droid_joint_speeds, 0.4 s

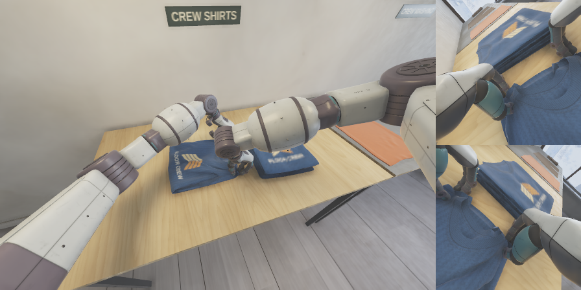R joints 122 35 -118 119 69 -91 155, 602 -129 22, -7 16 -98, 36 -91 -17, 19, tips 22 41 151, 29 79 153, 6 83 153. L joints 88 13 -61 70 73 -74 -38, 809 -94 22, -1 13 -99, -13 98 13, 21, tips 23 -41 151, 29 -81 153, 6 -84 153. Torso joints 433. Base. Head -5 45. Camera 218 -7 589, 70 -6 -71, -9 -100 0

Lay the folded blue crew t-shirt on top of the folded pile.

[-0.01, 0.00, 0.02, -0.01, 0.01, 0.03, -0.01, 0.74, 0.000, -0.008, 0.002, 0.001, 0.007, 0.006, 0.000, -0.001, 0.002, 0.02, -0.01, -0.02, -0.02, -0.01, -0.04, 0.01, 0.74, -0.001, 0.021, 0.005, 0.000, -0.007, 0.002, 0.000, -0.001, 0.003, 0.000, 0.000, 0.000, 0.000, 0.00, 0.00]
